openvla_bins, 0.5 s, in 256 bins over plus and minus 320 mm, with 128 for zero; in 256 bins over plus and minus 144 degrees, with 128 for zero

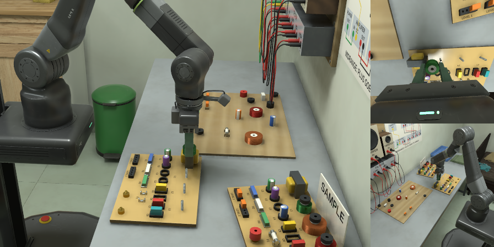R 10 63 1295, 0 89 46, -3 46 -89, 34. Base. Camera 735, 1 -89 -46

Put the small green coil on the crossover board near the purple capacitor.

125 140 125 128 128 128 65 128 128 128
